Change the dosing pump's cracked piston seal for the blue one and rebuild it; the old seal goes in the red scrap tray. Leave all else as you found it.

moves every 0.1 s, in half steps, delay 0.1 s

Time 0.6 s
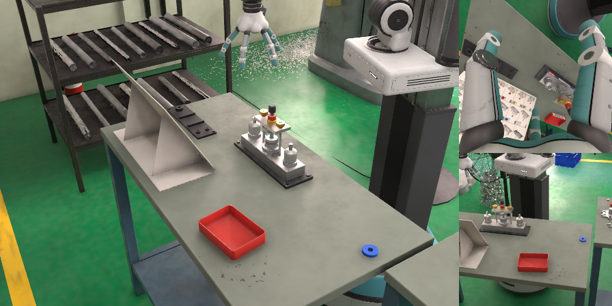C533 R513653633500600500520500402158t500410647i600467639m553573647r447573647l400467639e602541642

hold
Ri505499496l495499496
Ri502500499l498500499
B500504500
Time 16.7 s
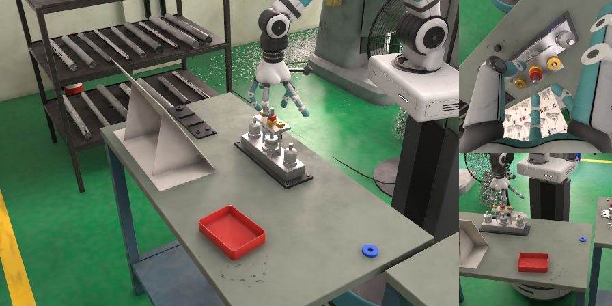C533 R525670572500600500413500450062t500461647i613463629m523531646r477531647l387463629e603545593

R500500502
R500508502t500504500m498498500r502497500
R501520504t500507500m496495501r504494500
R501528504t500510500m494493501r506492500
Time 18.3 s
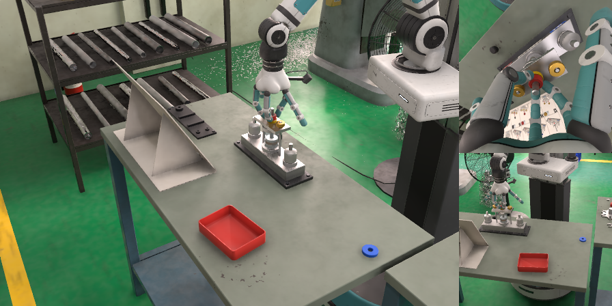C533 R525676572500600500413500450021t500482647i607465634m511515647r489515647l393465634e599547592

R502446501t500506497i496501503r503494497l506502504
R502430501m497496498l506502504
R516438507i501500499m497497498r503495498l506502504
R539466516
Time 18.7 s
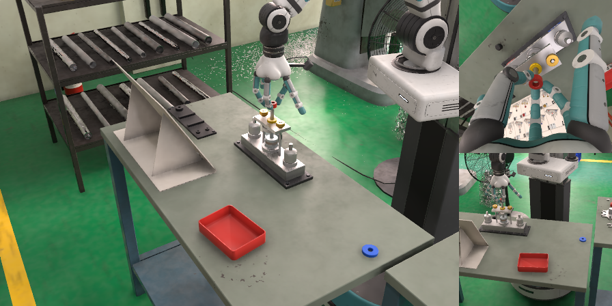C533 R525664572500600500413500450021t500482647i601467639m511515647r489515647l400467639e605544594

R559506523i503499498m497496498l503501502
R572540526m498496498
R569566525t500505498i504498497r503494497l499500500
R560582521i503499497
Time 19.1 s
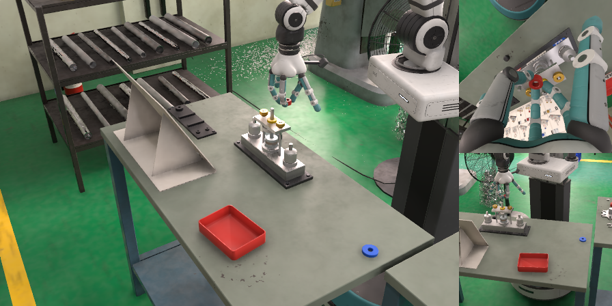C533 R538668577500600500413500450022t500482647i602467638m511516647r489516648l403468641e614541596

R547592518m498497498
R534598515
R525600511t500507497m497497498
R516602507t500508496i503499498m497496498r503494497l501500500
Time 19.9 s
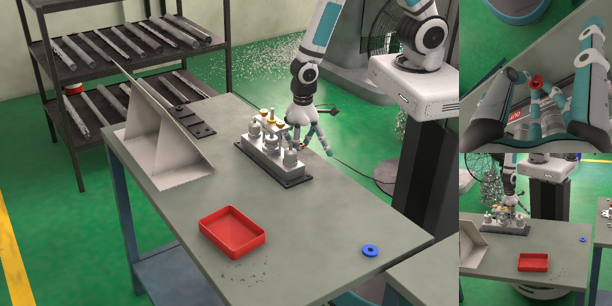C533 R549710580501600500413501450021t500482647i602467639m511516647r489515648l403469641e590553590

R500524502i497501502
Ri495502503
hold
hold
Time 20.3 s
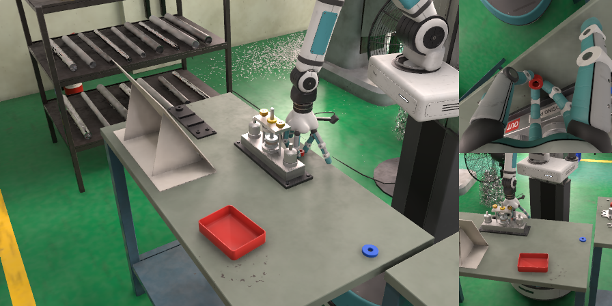C533 R549714580500600500413500450021t500482647i599468640m511516647r489515647l405469643e584557589

Rt500505498i498501501m498497499r502495498
Rt500502499i501500500m499499499r501498499
Rt500499500i502499499m500501500r500501500
Rr499501500
Rt500499500m501501500r499501500
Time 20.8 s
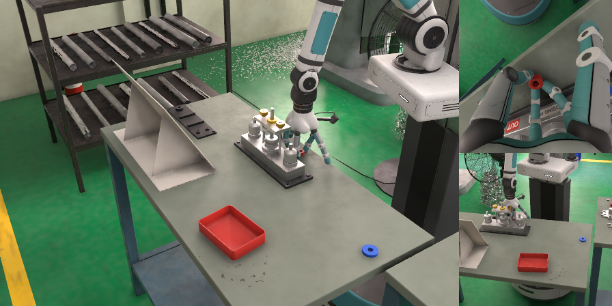C533 R549714580500600500413500450023t500481647i598468641m512516647r489516647l405469643e584557589

Rt500499500m501501500r499501500
Rt500496500m502503500r498503500
R502496501t500492500i505499497m505506500r495506500l494498496
R502472501t500492500i509497493m505507500r495506500l488496492
R502442501t500496500i510497492m502503500r497504500l488496491
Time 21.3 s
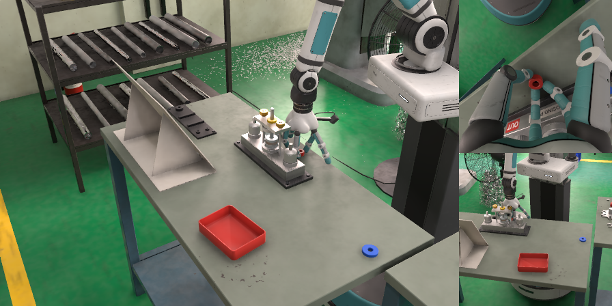C533 R549714580500600500413500450029t500477647i599468640m514519647r487518647l405469642e585557589

R501414504498510500500t500500499i509497493r500501500l489496491
R499400504496522501500i507498494m499498500r501499500l492497493
R491394504496540501500
R480394503494556499500t500501500l496499497
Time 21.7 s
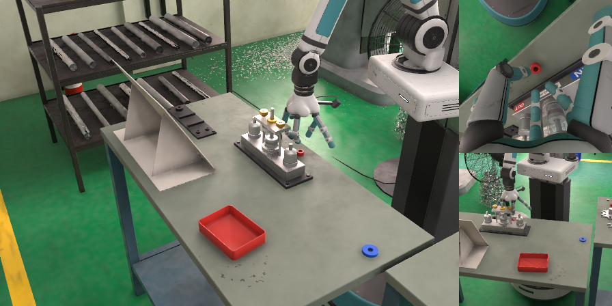C533 R549698580499600499409499458037t500474646i610464631m516522647r485522647l391464632e599547593

R470398503491568498500
R458404506491574498500
R444412507491576498500i501500499
R432420508491574496500
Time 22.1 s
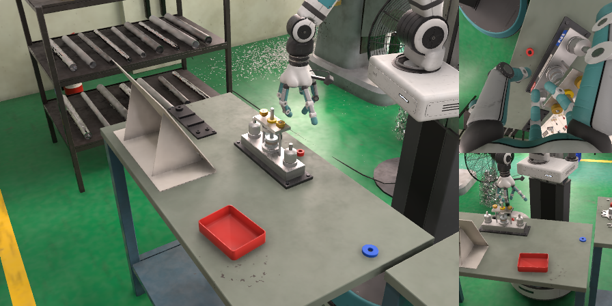C533 R542675581498600494400498505035t500475646i612464630m515520647r485521647l387463629e614541598

R419438507491566496500
R415462507493554496500
R434496507495536497500
R458526506498520500500
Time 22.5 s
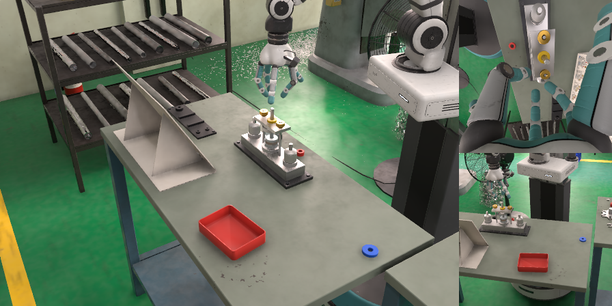C533 R525662582497599489415503553035t500475646i613464629m515520647r485521647l387463629e611542599

R482552502498510500500
R496568501
R500558502500500502500
R503538503
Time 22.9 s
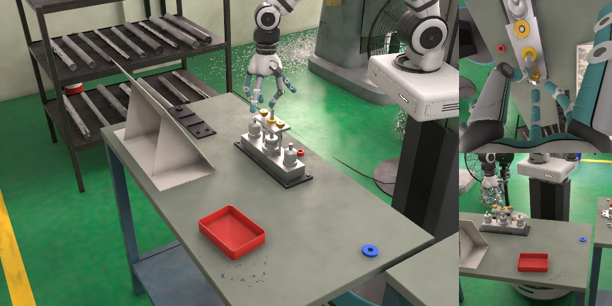C533 R519672582497599488421505561035t500475646i613464629m515520647r485521647l387463629e600546598

R505518503
hold
R500498502
hold
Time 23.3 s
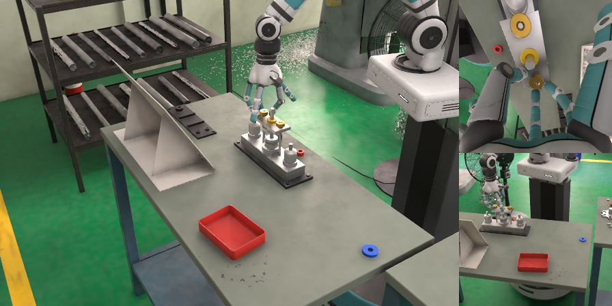C533 R520678582496599489421504561035t500475646i613464629m515520647r485521647l387463629e598547598

Rt500501500m498498500r501498500
R500498500500498500500t500505500m496496500r503495500
Rt500508500m494493500r505493500
R502498501500498500500t500510501m497495500r503495500
Rt500505500m497495499r504495499
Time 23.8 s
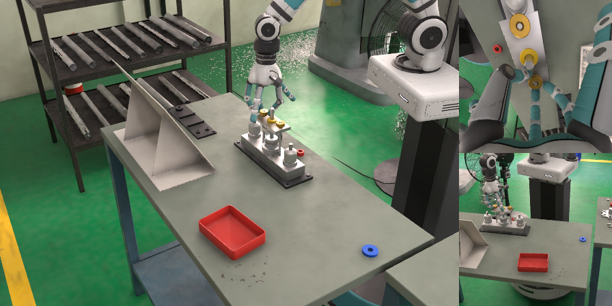C533 R519678582496599489420504560027t500479646i613464629m512517647r487517647l387463629e597547598

R500500502500498500500t500503498m498497498r502497498
R500500502500492500500t500508494i497501503m494492495r506493495l502501502
R500500502500458500500t500514491i494501505m491488492r508489493l506502505
R500498502500422500500t500511494m494491495r507492495l507502506
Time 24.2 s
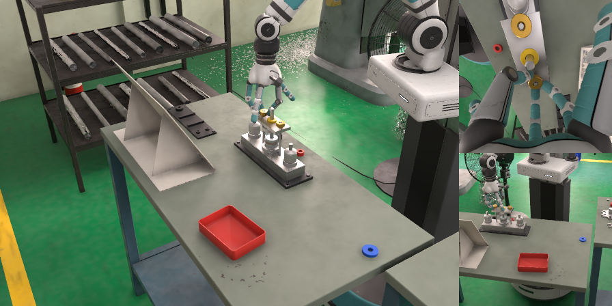C533 R519678582497599489418504557021t500481647i613464629m511515647r489515647l387463630e597548598

R500498502498404500500t500512493i494502505m494490494r507492494l506502505
R500498502498398500500t500513492i494502505m493489493r508491493l506502505
R500498502500392500500t500515491i494502505m492488492r509489492l506502505
R500498502500390500500i494502504r509490493l506502504
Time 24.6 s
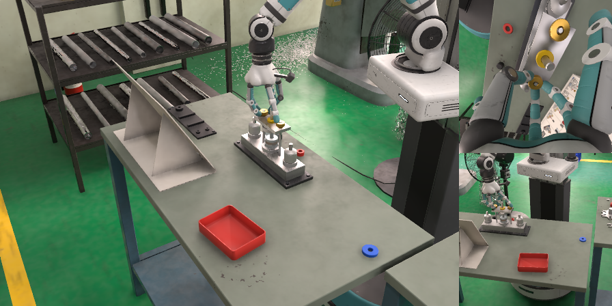C533 R519678582504599488400504494020t500482646i606466635m511515647r489514646l395466636e594549598

R500496502500390500500i494502504l505501503
R500496500500390500500i494502504
R502498501500418500500i493502504m491487492l505501503
R502496501500462500500i493502504l505502503
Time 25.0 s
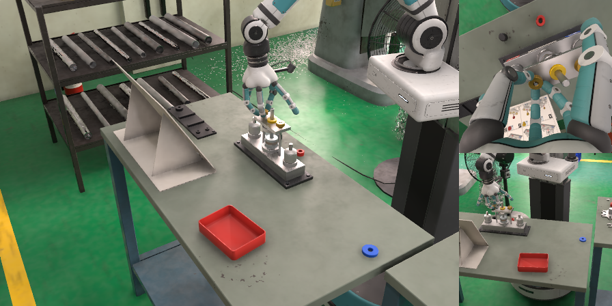C533 R519678582512599496438504422020t500482646i599468640m511515647r489514646l401468640e590552596

hold
Ri495502502l503501502
Rt500509495m494491495r506493496l503501501
Rt500504498i499500500m497496498r503497498l501500500
Rt500500499i503499499m500499500r500499500l499500499
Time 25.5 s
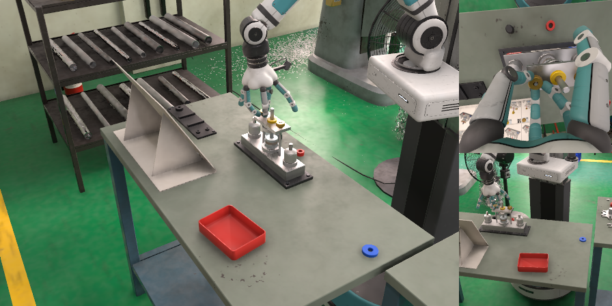C533 R519678582512599498452504413021t500482646i590471644m511515647r489515646l408470644e590552595

Rt500499500m500500499r500500499
Rm500500499r500500499
Rm501501499r500501499
Rt500499500r500501500
R500498500500502502500t500494500i502499499m504505500r497504500l497499499
R500500498500508502500t500491500i511497493m506507500r495508500l490497494
R496500493503516503500t500488500i513496492m507509500r493510500l487496491
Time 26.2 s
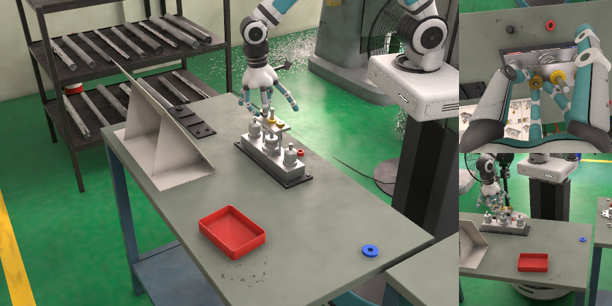C533 R519678581512599498451504413026t500479646i593470643m512518646r487517646l405469642e590552595

R493498487503524505500t500488500i513496491m507509500r493510500
R492498481503530505500t500488500i510496492m507510500r493510500l490497492
R491498478504534507500t500488500i505498495m507510500r493510500l493498494
R489498478504536509500t500488500m507510500r493510500
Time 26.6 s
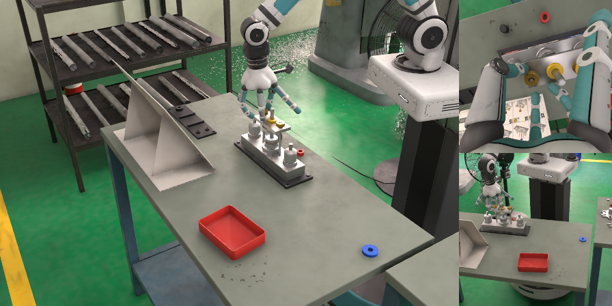C533 R517678579508600498437504423053t500465646i607465634m520528646r480528646l392465634e591552594

R489498478502538510500t500487500i504499496m507510500r493510500
R489498478502534508500t500486500m507510500r493510500
R492498483501530506500t500485500m507510500r493510500l499499499
R483498498501520504500m507510500r493510500
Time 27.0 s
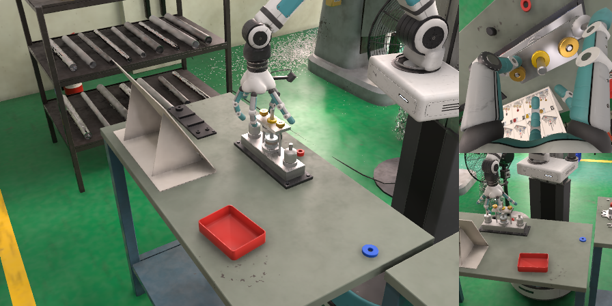C533 R514678573502600500418501443083t500448646i608465634m528539646r472539646l388464630e591552592

R468498520t500493500m507509500r493509500
R458498530i502499498
R456498531
R450496516t500506500
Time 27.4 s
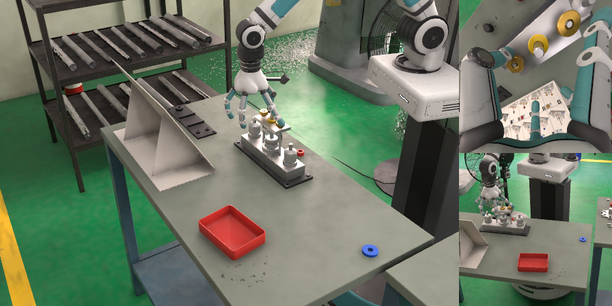C533 R508678575501600500413501451111t500432646i608465633m536550647r464550646l387463629e588554592

R445498494t500509501
R470498478t500509501
R516498472t500502500i504499496
R545496471t500499500
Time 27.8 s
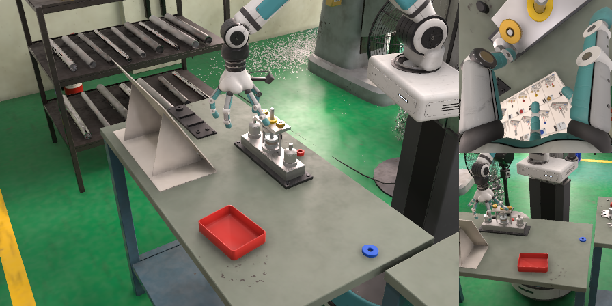C533 R498678575501600500413501450109t500438647i608465634m537551647r463551646l387463629e582559591

R550496476i503499498
R553500490t500493500
R560500511t500489500i504499496
R533498527t500488500
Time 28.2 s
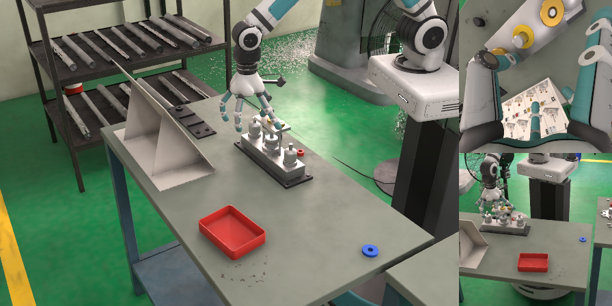C533 R507677569500600500413500450105t500445646i609464632m537551647r463551646l387463629e588554590

R487498534t500496500i503499497
R460500532t500501500
R455500529
R452498515t500506500
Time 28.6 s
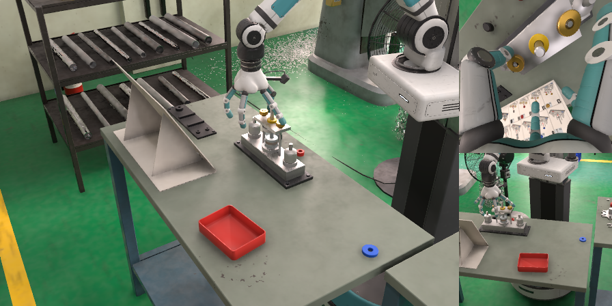C533 R508678575501600500413501450114t500431646i612463629m537551647r463551646l387463629e588554592

R447498494t500509500
R470498478t500509500
R514498472t500502500
R543494472t500499500
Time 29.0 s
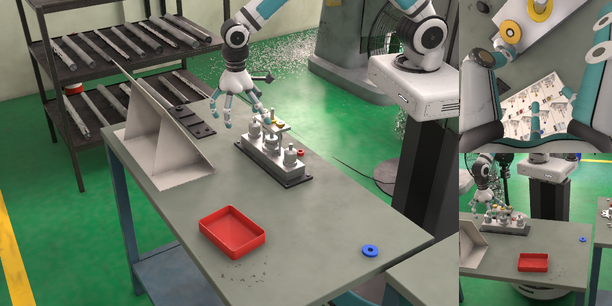C533 R498678575501600500413501450109t500438646i613463629m537551647r463551646l387463629e582558591

R550496476
R555498489t500494500
R560500509t500489501
R533498527t500488501
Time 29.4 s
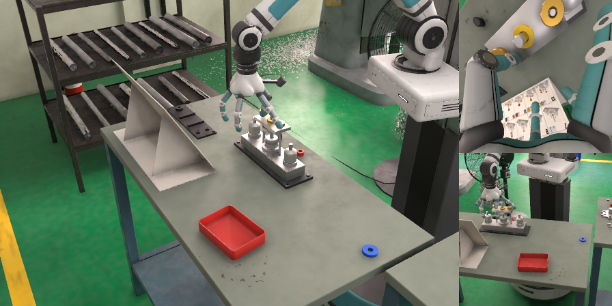C533 R508677569500600500413500450105t500445646i613463629m537551647r463551646l387463629e588554590

R488498536t500496500
R461500534t500501500
R455500527
R452498513t500506500
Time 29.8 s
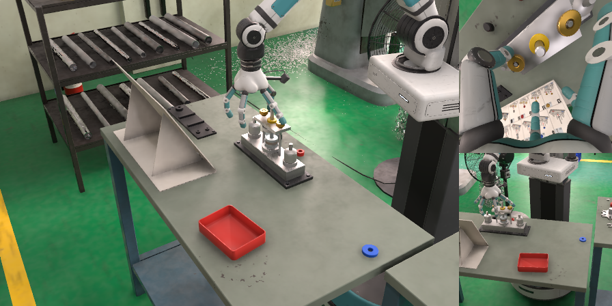C533 R508677576501600500413501450113t500432646i613463629m537551647r463551646l387463629e588554592

R447498494t500509500
R472498478t500509500
R514498472t500502500
R543496472t500499500
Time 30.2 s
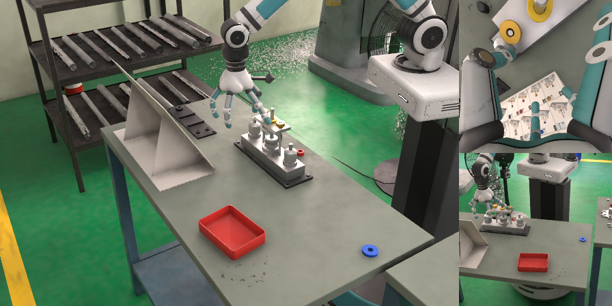C533 R499678575501600500413501450109t500438646i613463629m537551647r463551646l387463629e582558591

R550496476
R553498490t500494500
R560500509t500489501
R533498527t500488501
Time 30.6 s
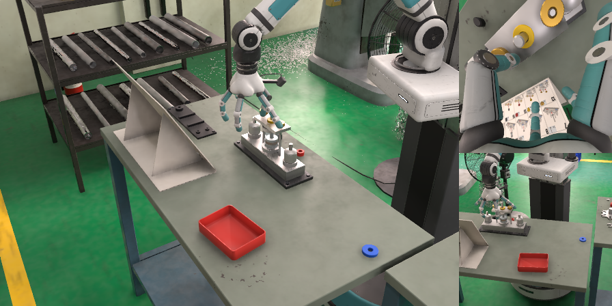C533 R507677569500600500413500450105t500445646i613463629m537551647r463551646l387463629e588554590

R488498536t500495500
R461500534t500501500
R455500529
R452498513t500506500
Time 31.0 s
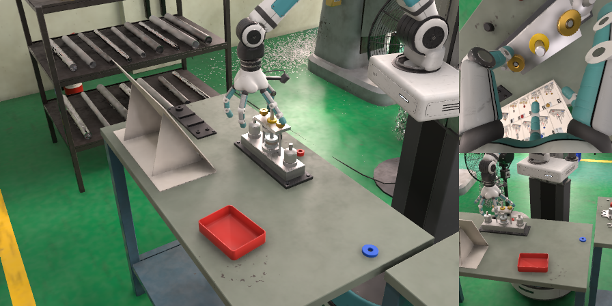C533 R508677576501600500413501450114t500431646i613463629m537551647r463551646l387463629e588554592

R447498494t500509500
R460498487t500508500
R484498493t500502500
Rt500499500
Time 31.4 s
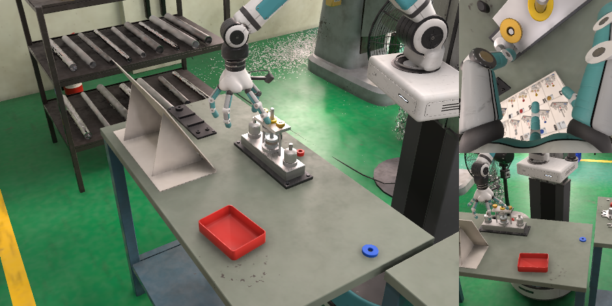C533 R497677576501600500413501450109t500438646i613463629m537551647r463551646l387463629e581559592

Rt500498500
hold
R500498502
R506498499
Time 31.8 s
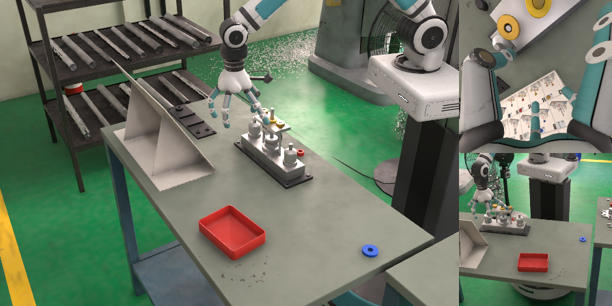C533 R497677576500600500413500450109t500437646i613463629m537551647r463551646l387463629e581559592

R523498486
R540498476
R547496473
R551498480
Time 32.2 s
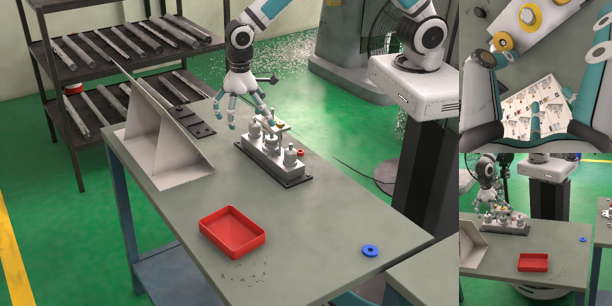C533 R502677572500600500413500450106t500443646i613463629m537551647r463551646l387463629e584557591

R557500499t500491500
R552500521t500488500
R512498534t500490500
R471498534t500499500
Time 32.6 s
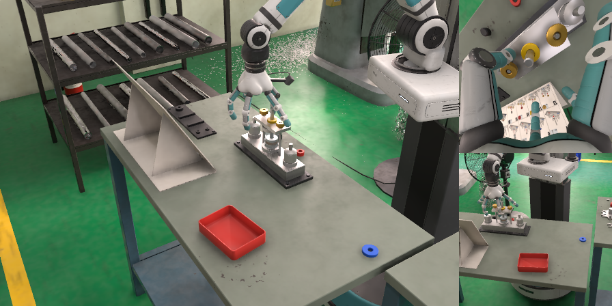C533 R512677572500600500413500450111t500436646i613463629m537551647r463551646l387463629e591552591

R455500529t500502500
R454500523
R448498504t500508501
R456498486t500509501
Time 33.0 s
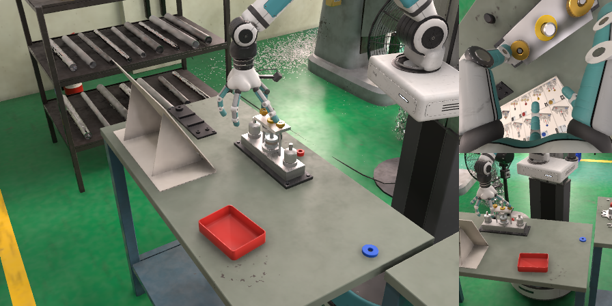C533 R503677578501600500413501450113t500432646i613463629m537551647r463551646l387463629e586555593

R494498475t500504500
R532496472t500500499
R549496472t500498500
R551498480
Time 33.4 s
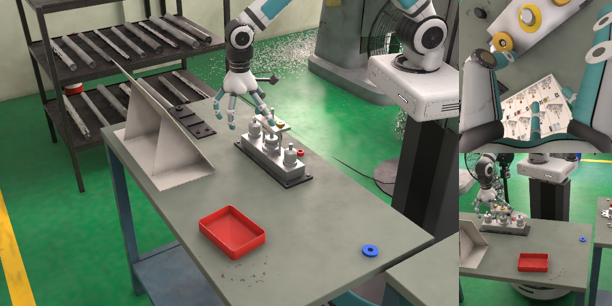C533 R502677572500600500413500450106t500443646i613463629m537551647r463551646l387463629e584557591

R557500499t500491501
R550500521t500488501
R512498532t500492500
R471498534t500499500
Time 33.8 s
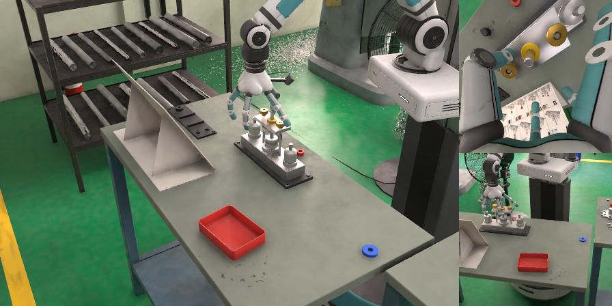C533 R512677572500600500413500450111t500436647i613463629m537551647r463551646l387463629e591552591

R456500531t500502500
R454500523t500504500
R448496504t500508500
R456496486t500509500
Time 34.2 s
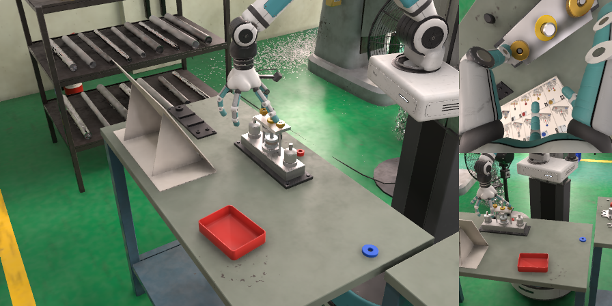C533 R503677578501600500413501450113t500432647i613463629m537551647r463551646l387463629e586555593

R494498475t500504500
R532498472t500500501
R547496473t500498500
R551498480
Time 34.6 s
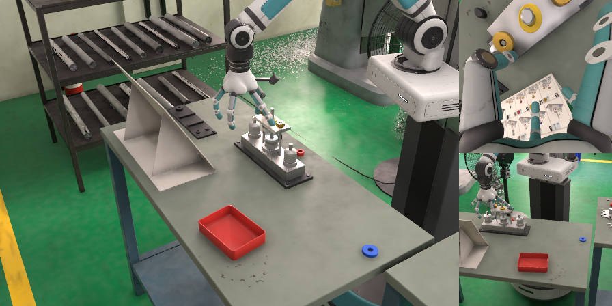C533 R502677572500600500413500450106t500443647i613463629m537551647r463551646l387463629e584557591

R557500499t500491500
R552500521t500488500
R512498534t500490500
R471498534t500499500
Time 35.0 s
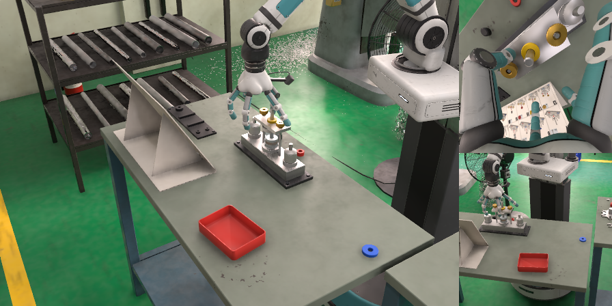C533 R512677572500600500413500450111t500436647i613463629m537551647r463551646l387463629e591552591

R455500529t500502500
R456500523
R449498504t500508500
R454498486t500509500
